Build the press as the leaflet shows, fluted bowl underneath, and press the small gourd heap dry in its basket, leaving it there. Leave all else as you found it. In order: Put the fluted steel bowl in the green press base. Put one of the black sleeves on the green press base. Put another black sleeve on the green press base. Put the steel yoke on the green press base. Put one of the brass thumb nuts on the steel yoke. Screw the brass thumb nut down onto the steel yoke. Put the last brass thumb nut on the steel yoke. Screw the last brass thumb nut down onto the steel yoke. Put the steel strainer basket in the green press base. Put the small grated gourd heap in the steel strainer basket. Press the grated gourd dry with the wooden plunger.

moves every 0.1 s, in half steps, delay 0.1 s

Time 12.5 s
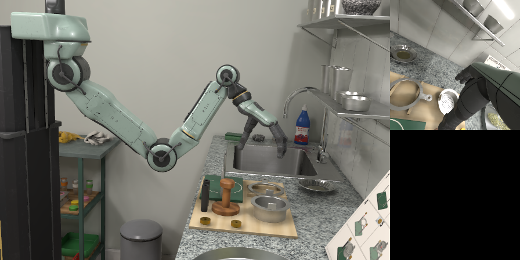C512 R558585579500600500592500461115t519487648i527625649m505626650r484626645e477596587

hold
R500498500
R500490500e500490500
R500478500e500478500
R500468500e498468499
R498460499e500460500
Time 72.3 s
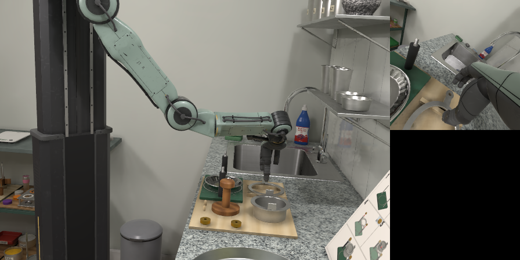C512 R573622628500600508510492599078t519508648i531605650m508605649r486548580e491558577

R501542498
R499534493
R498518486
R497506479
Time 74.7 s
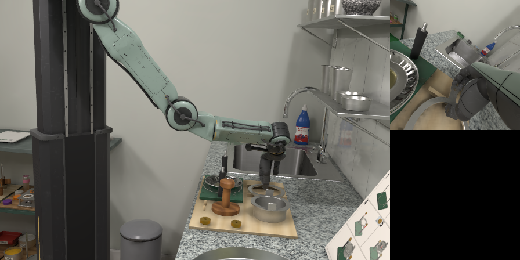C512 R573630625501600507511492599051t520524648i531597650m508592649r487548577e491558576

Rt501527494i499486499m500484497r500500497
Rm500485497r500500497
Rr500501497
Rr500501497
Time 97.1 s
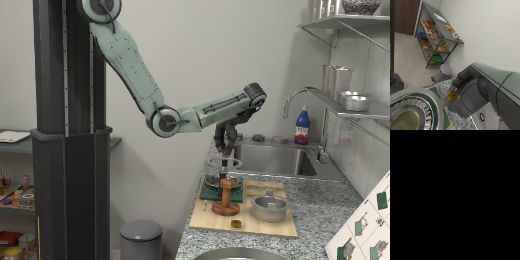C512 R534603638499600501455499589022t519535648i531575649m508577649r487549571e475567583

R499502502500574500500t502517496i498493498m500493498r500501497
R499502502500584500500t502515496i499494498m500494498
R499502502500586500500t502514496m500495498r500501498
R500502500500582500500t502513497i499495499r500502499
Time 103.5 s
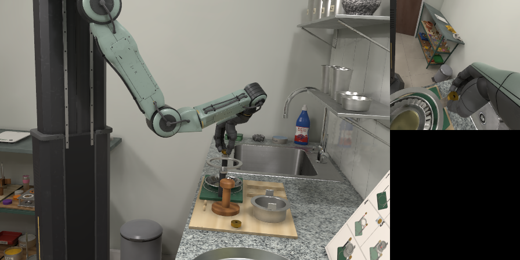C512 R534602638500600501448499586022t520534648i530575649m508577649r487548574e477566584

R500502500500506500500t502521494i499490497m500491497r500501497
R498502499500530500500t501519494m500492497r500501497
R497502501500554500500t501518495i498492498r500501497
R499502502500574500500t502516495m500493497r500501497
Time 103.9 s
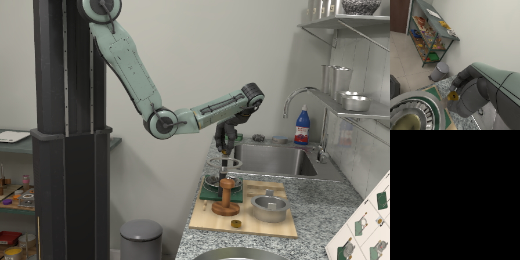C512 R534603638500600501468499595022t518534648i531575649m508577649r487549570e472569581

R499502502499584502500t502515496i499493498m500493498
R500502500500584500500i499493498r500501498
R500502500500582500500r500502499
R500502500500580500500t503514496
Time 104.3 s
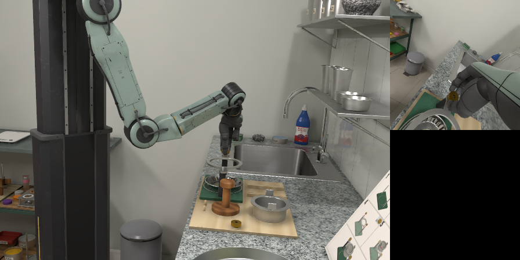C512 R534603639499600501530500596023t518534648i531575649m509578649r487551568e456576577

R500502500500574500500t503514497
R500502500500570500500
R498502499498570499500
R498502499498570499500
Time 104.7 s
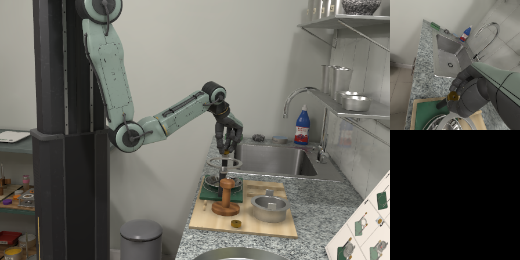C512 R534602639499600501575500566023t519535648i531575650m509578649r487552568e446578575

R500502500500568500500t502512497i499494499m499493498
R498502499500568500500m499494498
R498502499497570501500t502511497
R500502500497570501500t502510498
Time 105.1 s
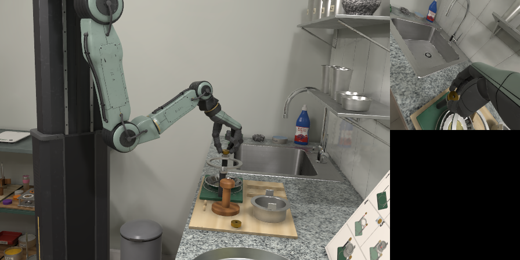C512 R534602639499600502598500519023t519535648i531576650m508578650r487552568e444578578

R500502500497570501500t502509498i499494498
R498502499499574502500m500495498
R498502499499578502500t502509498i499495498
R500502500499578502500
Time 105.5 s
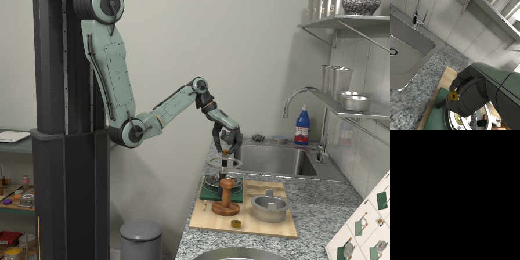C512 R534603639500600502593501463023t520534648i531576650m508577649r487552568e449576587

R500502500499572502500t501510497i498494498
R498502499497556501500t501512497m500495498
R498500499497530501500t501513497i498493498m500494498
Rt501514496i499492498m500493498
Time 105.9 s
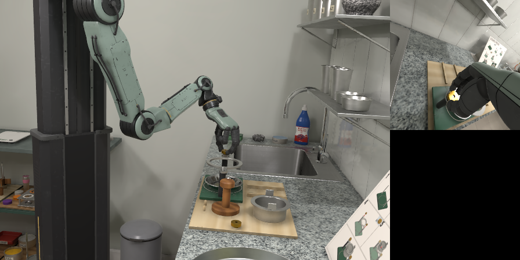C512 R534603639500600501570500429023t520534648i531576650m508577649r487552568e455572596

Rt501515496
Rt501514496
Rt501509498i499495499m500496499
R498498499t500502500i499499500m500499500
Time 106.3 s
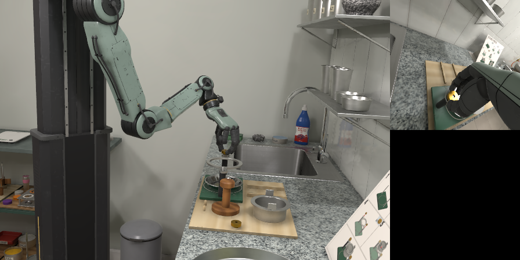C512 R534603639500600501570500429023t520535648i531576650m508577649r487552568e455572596

R498496499502492501500t500499500i499500500m500501500
R498496499502468501500i500501500
R498498499500442500500t500499499m500501499
R498498499500428500500t500499500i500500499
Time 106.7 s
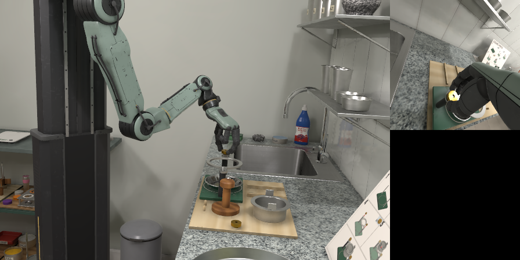C512 R534602639499600500585501447027t520533648i531578650m508579650r487552568e452574591

R500498500503422499500t499496500i500503499m500504500
R500500500503422499500t499495500i499506499m500505500r500498504
R500500500501424498500i499507500r500499506
R500498500502428496500t500498500i500504500m500502500r500499506
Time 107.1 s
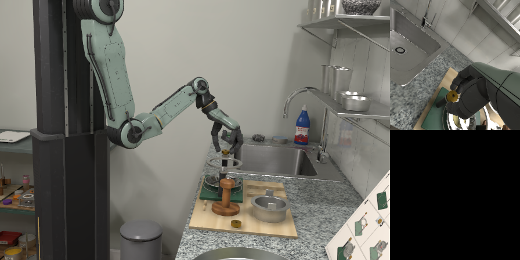C512 R534602639499600500600501502037t519528648i531584649m508584649r487550571e445578580

R500498500504430497500r500499506
R500498500503432499500r500498505
R500498500503432499500r500498505
R501500498502432501500
